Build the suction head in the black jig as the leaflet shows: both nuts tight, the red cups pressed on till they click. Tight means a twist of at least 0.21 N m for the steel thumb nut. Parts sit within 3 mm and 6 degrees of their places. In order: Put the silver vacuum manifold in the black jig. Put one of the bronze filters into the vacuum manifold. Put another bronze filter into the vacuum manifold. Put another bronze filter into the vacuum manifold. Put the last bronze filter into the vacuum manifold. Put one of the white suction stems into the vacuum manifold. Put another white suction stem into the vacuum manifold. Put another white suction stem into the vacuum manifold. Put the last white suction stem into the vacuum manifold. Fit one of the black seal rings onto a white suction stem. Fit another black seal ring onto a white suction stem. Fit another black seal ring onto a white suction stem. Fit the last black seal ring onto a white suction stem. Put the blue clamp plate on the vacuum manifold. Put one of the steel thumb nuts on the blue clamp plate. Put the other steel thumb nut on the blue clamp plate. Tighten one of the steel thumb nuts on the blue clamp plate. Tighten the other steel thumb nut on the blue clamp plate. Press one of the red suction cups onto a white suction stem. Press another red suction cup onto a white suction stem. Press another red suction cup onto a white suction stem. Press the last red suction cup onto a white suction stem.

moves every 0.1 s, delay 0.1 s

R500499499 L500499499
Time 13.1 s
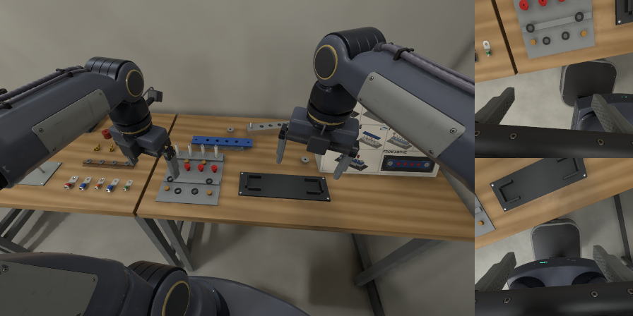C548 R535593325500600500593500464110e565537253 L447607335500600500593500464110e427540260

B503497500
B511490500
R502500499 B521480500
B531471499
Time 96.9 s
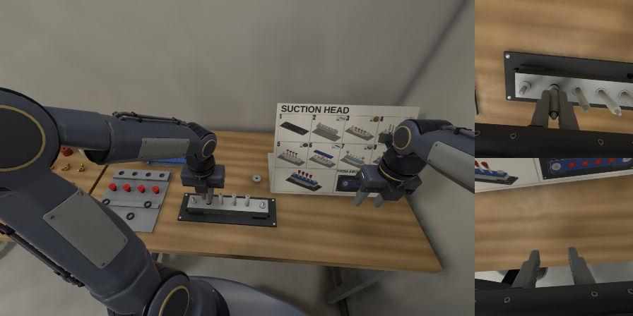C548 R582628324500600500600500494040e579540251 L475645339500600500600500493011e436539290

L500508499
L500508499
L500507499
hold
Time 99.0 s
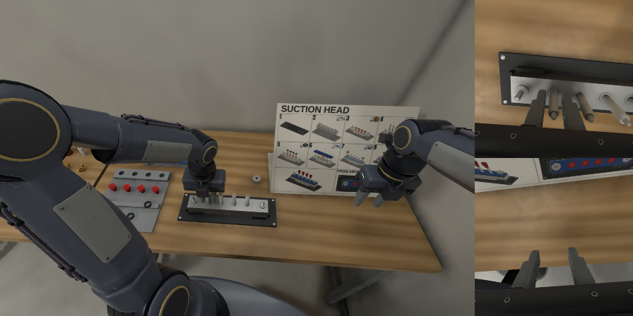C548 R582628324500600500600500494040e579540251 L475649339500600500600500493022e437540293

L500468500
L500459500
L496460499500501500511
L486471499
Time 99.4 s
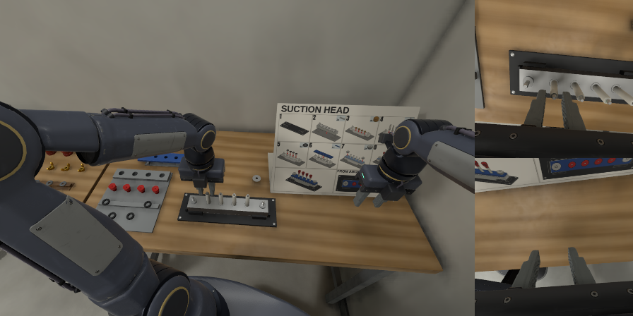C548 R582628324500600500600500494040e579540251 L475636339500600500600500493022e434539286

L475488500
L461504501
L453515501
L449521501
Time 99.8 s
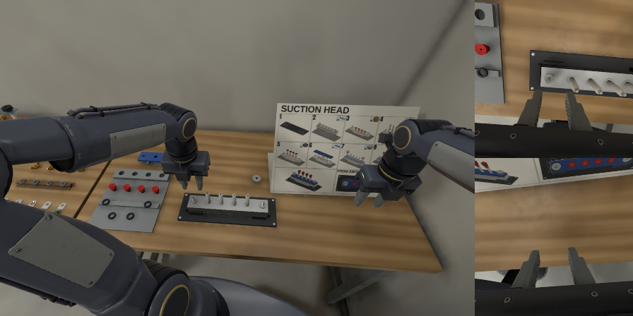C548 R582628324500600500600500494040e579540251 L463633339500600500600500492033e431539278

L449523500
L450525500
L451524501
L453523501
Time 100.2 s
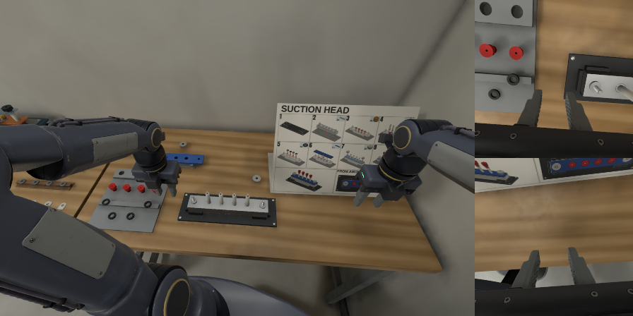C548 R582628324500600500600500494040e579540251 L443643340501600500600499492033e431539277

L456520500
L466515500
L478508500
L489503500
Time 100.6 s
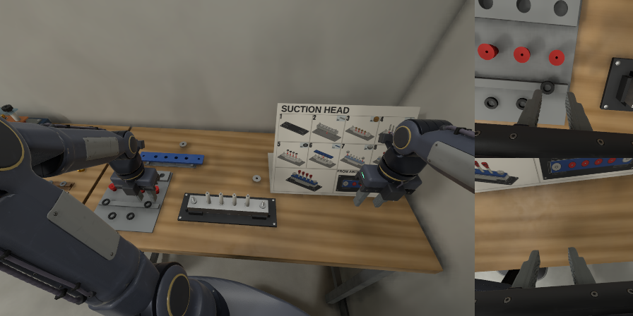C548 R582628324500600501600500493040e579540251 L427651341501600500600499492033e432539282

hold
L500500499
hold
L500503499
L500510499
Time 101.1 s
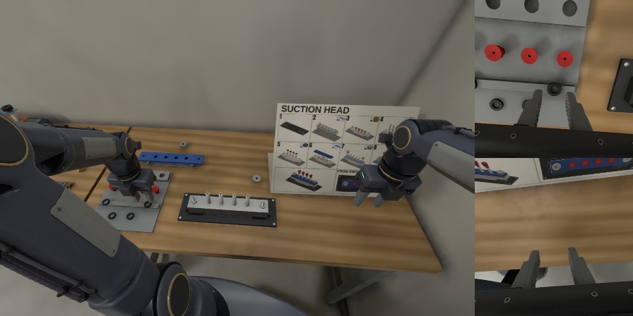C548 R582628324500600500600500494040e579540251 L425651341500600500600500492033e432539284

L501516498
L501517499
L500512499
L500506499
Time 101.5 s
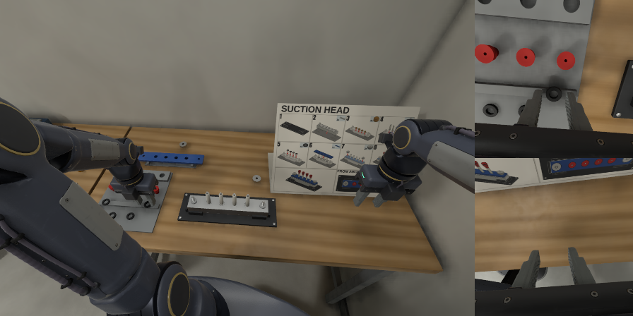C548 R582628324500600500600500494040e579540251 L425657341500600500600500492033e432540288

hold
hold
L500499499500500500467
hold
hold
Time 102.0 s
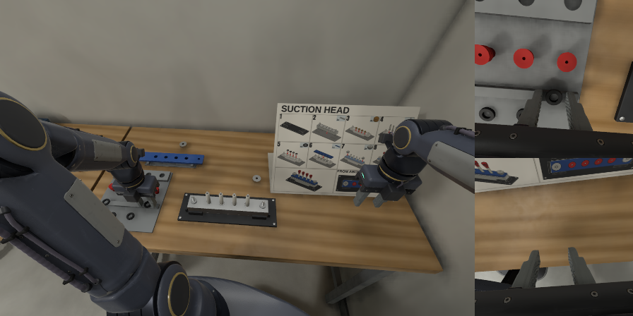C548 R582628324500600500600500494040e579540251 L425658340500600500600500492033e432540290

hold
hold
hold
L500499499
L502489499
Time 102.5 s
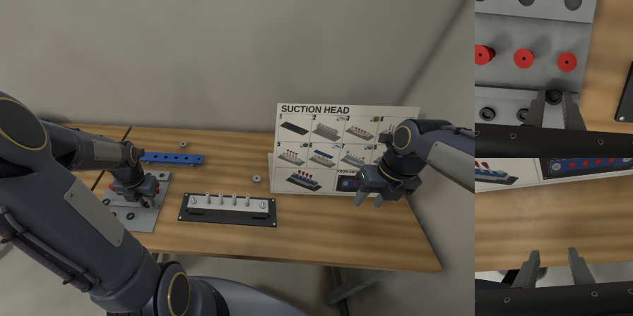C548 R582628324500600500600500494040e579540251 L425658340500600500600500492023e432540290

L505476499
L517467499
L533467498
L545471497
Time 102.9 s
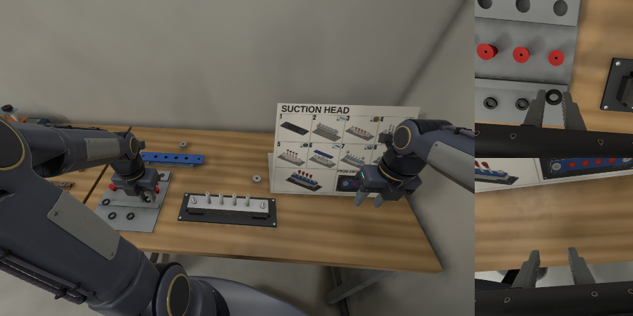C548 R582628324500600500600500493040e579540251 L430649340500600500600500493023e432539283

L552473496
L554476496
L555478496
L556480496
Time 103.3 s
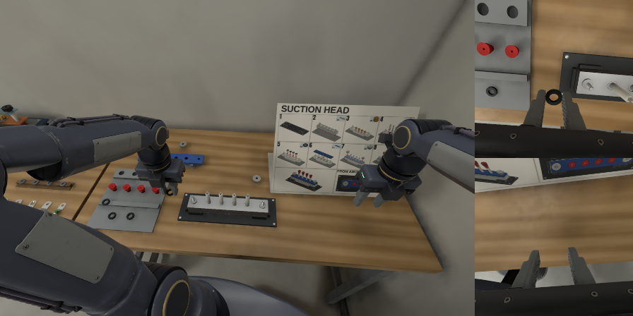C548 R582628324500600500600500494040e579540251 L451638339499600500600501493023e431539276

L558481496
L557483497
L557484497
L557486496
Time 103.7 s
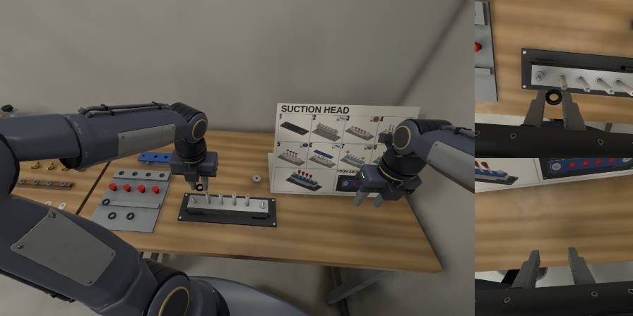C548 R582628324500600500600500493040e579540251 L474631338499600500600501493023e432539280

L558488496
L556493496
L551499497
L537508497
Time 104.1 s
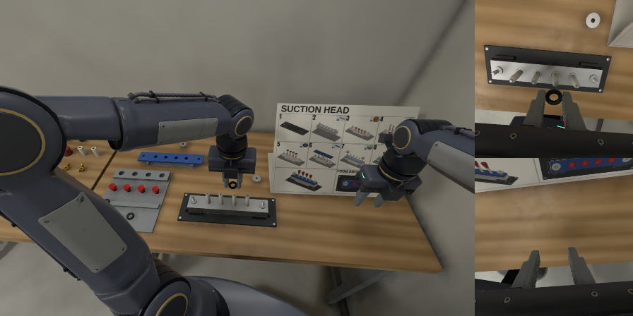C548 R582628324500600501600500493040e579540251 L497627337499600500600501493023e439539291

L520517498
L507521499
L501522499
L499514499
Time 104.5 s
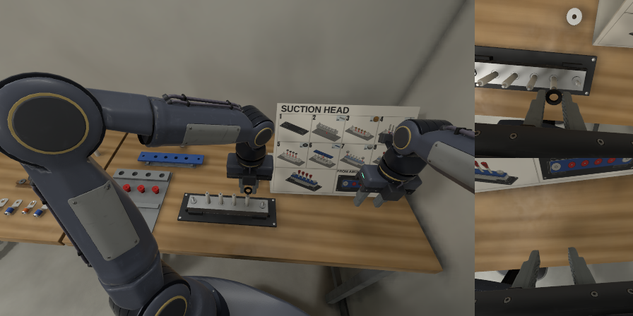C548 R582628324500600501600500493040e579540251 L505633337500600500600500492023e446540299

L499506500
hold
hold
L500504499
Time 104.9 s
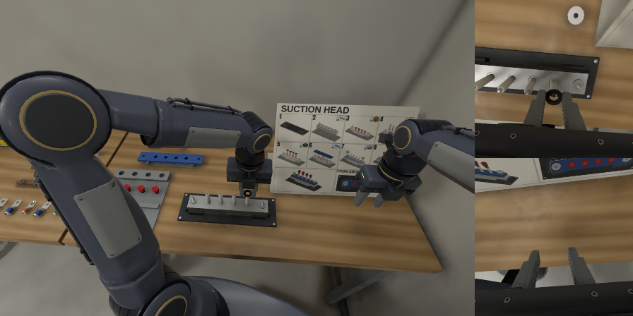C548 R582628324500600500600500494040e579540251 L505637337500600500600500493023e447540300

L500510498
L500515498
L500517499
L499523499
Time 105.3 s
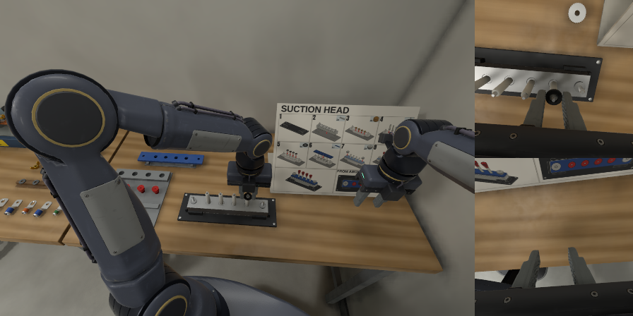C548 R582628324500600500600500494040e579540251 L505641337500600500600500492023e448541302

L499526499
L499523499
L500516499
L500508499
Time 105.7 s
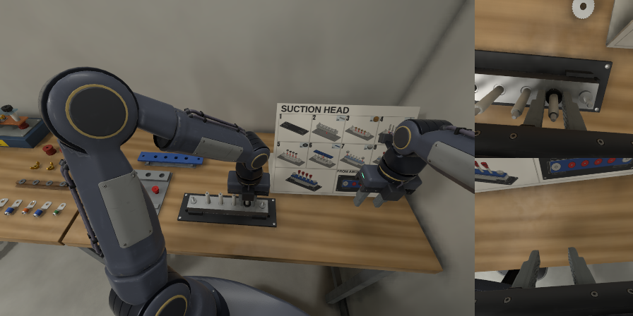C548 R582628324500600500600500494040e579540251 L505651336500600500600500492023e452542307

hold
hold
L499500500500500500514
L499500500500500500506
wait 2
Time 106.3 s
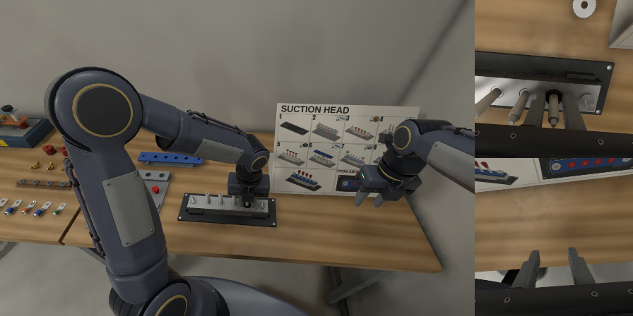C548 R582629324500600500600500494040e579540251 L505652337500600500600500492023e453543308

L500500499
hold
L500492499
L499477499
L499463499
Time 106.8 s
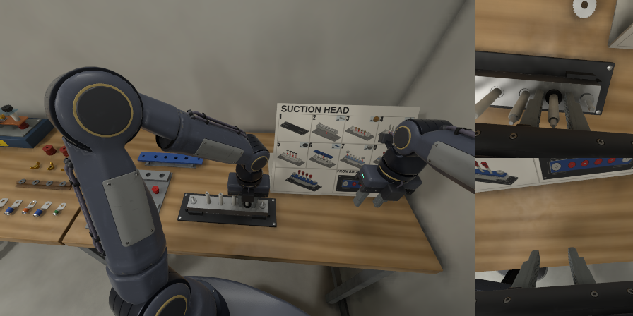C548 R582628324500600500600500493040e579540251 L505651337500600500600500492029e452543307

L499456499
L492460499
L479473498
L463486497500500500504
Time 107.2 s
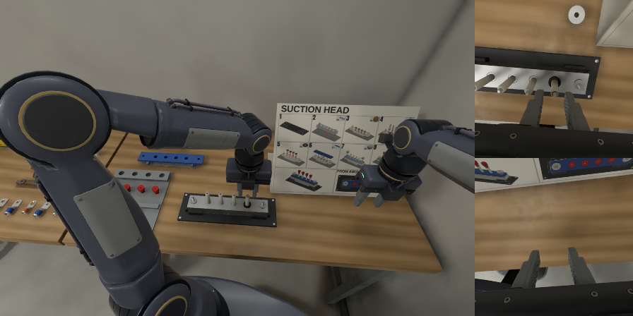C548 R582628324500600500600500494040e579540251 L504635337500600500600500492029e446540299

L449494496
L442500496
L442504495
L442506495
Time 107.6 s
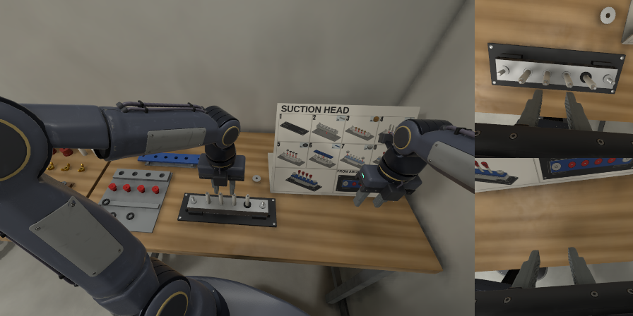C548 R582628324500600500600500494040e579540251 L486632336501600500600499492033e435539286

L441508496
L442509496
L442511496
L442511496
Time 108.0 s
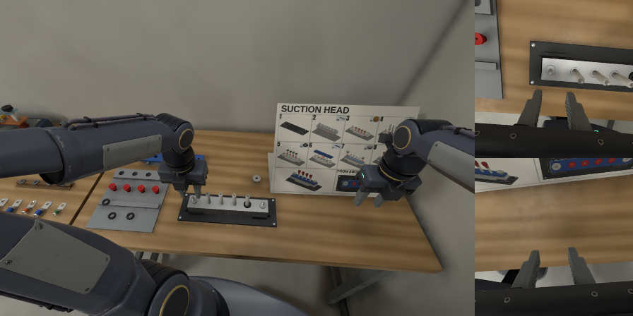C548 R582628324500600500600500494040e579540251 L462635334501600500600499492033e429539273

L443513496
L442514495
L443516495
L446517496
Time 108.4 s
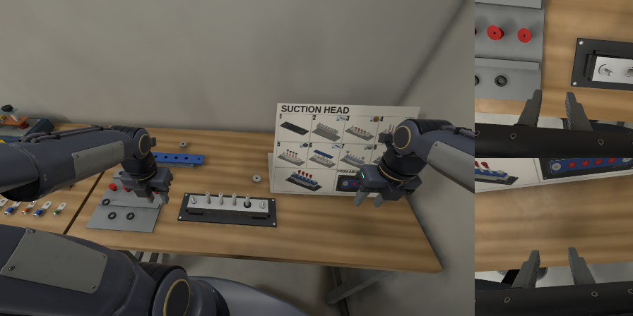C548 R582628324500600500600500494040e579540251 L438641333501600500600499492033e430539268

L448520497
L456521498
L470521498
L484515499
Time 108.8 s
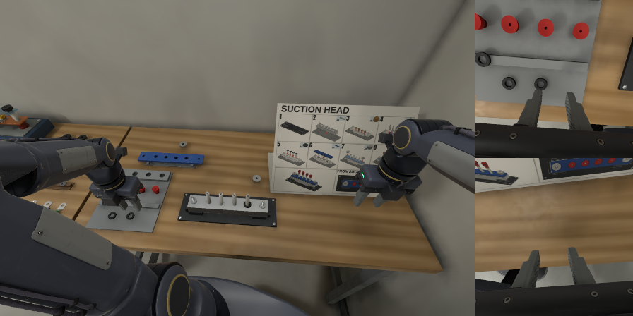C548 R582628324500600501600500494040e579540251 L418649331501600500600499492033e431538274

L494507499
hold
hold
hold
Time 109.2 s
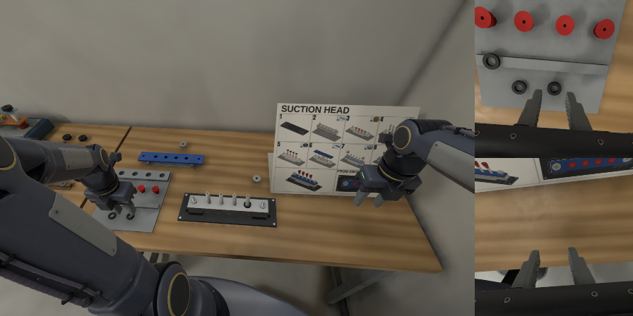C548 R582628324500600500600500493040e579540251 L413653331500600500600500492033e432539279

hold
hold
L501499499
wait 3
L500508499
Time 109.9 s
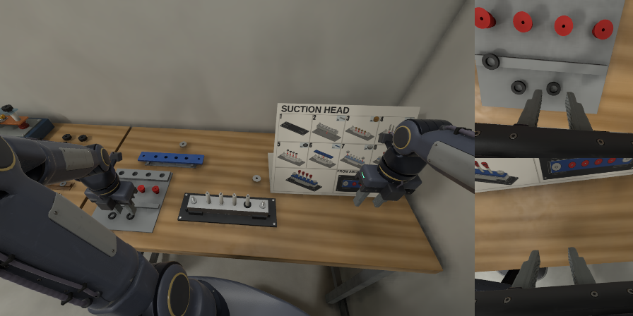C548 R582628324500600500600500494040e579540251 L414653331500600500600500492033e432539279

L500516499
L500519499
L500514499
L500508498
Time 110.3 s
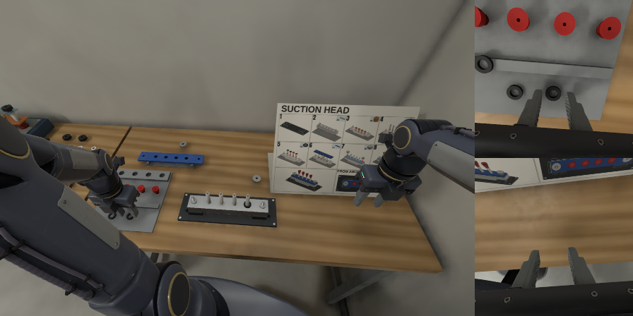C548 R582628324500600500600500494040e579540251 L414658331500600500600500492033e432539284

hold
L500500499
L500500499500499501467
hold
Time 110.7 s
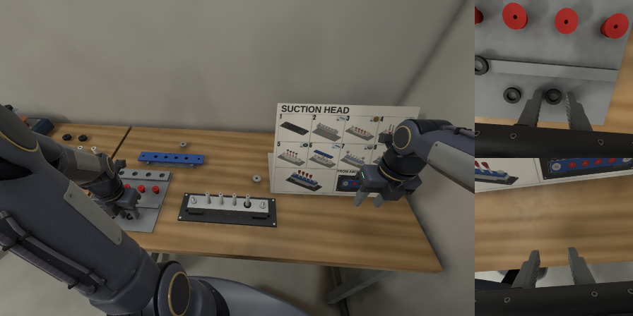C548 R582628324500600500600500494040e579540251 L414660331500600500600500492033e432540287

L500499499500500500500
hold
hold
hold
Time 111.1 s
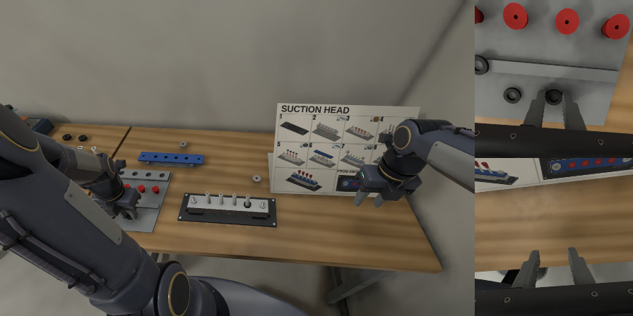C548 R582628324500600500600500494040e579540251 L414661331500600500600500493023e432540287

L501497499
L502487499
L505476500
L517470501
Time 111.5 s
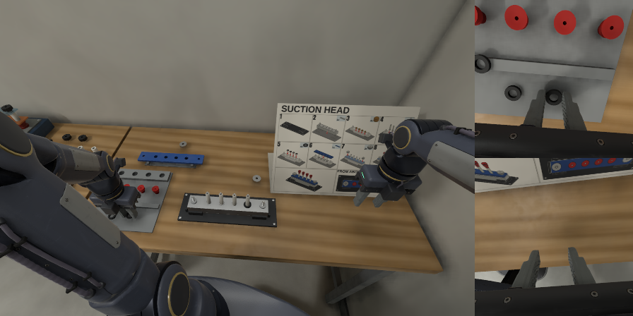C548 R582628324500600500600500494040e579540251 L414657331500600500600500493023e432539284

L531469502
L541472502
L547474502
L550476503
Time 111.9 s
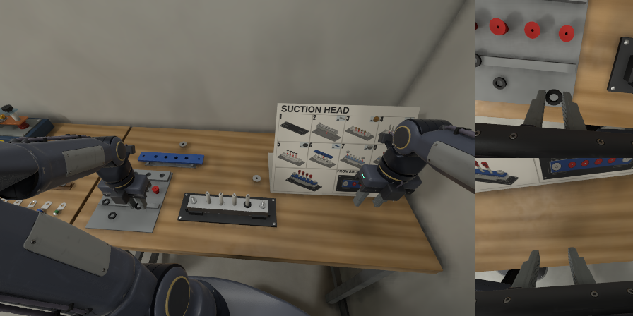C548 R582628324500600500600500494040e579540251 L427645332499600500600501493023e431538272

L550478503
L551481503
L551482502
L553482503
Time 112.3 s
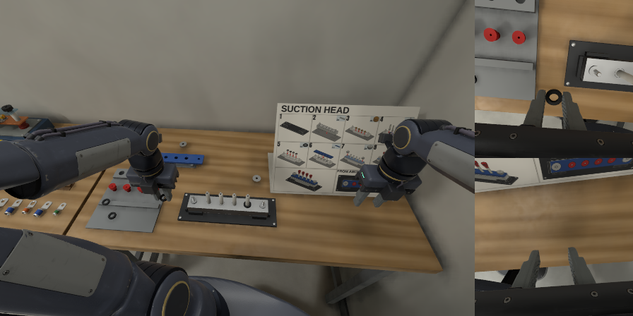C548 R582628324500600500600500493040e579540251 L448637334499600500600501493023e429539268

L552484503
L552485503
L553486503
L553488503
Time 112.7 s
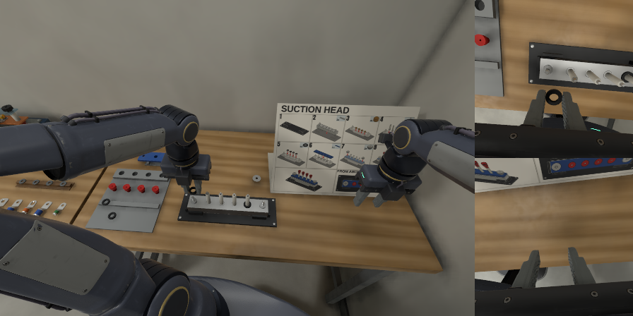C548 R582628324500600500600500493040e579540251 L467631335499600500600501493023e430539275

L552491503
L549496503
L541502502
L528511501
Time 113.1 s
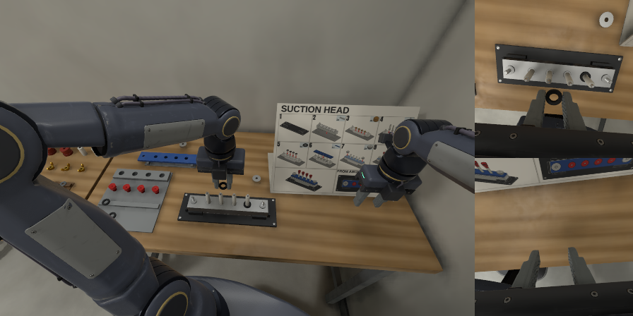C548 R582628324500600501600500493040e579540251 L490627337499600500600501493023e436539287

L512518500
L503521500
L500519500
L499512499
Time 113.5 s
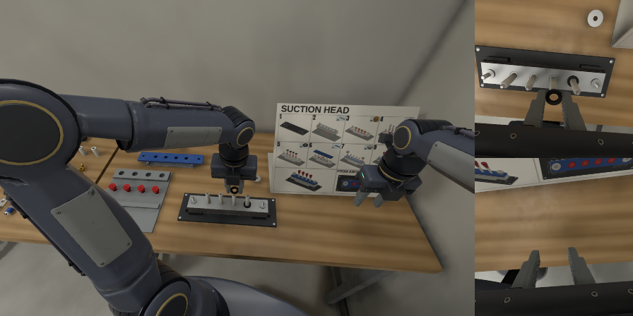C548 R582628324500600501600500494040e579540251 L496635337500600500600500493023e441539294

hold
hold
L500499499
hold
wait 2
